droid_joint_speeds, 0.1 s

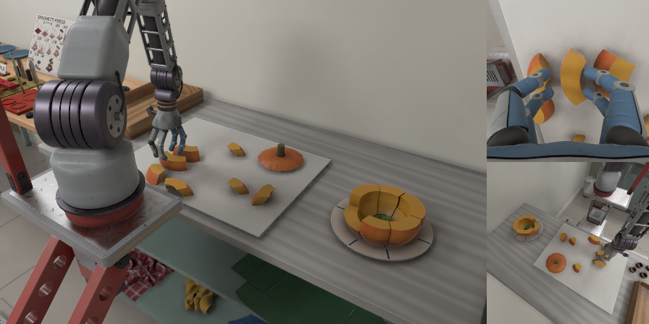R joints -28 51 112 10 24 19, 602 235 70, -14 0 -99, 99 -1 -14, 50, tips 18 -33 147, 18 33 147, -18 33 146, -18 -33 146. Torso joints 552. Base. Camera -193 -627 751, 69 49 -54, 57 -82 -2

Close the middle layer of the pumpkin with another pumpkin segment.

[-0.01, 0.17, -0.07, 0.04, -0.10, -0.04, 0.64, 0.000, 0.030, -0.007, 0.000, -0.026, 0.000, 0.000, -0.028, 0.000, 0.000, 0.028, 0.000, 0.000, 0.000, 0.000, 0.00]
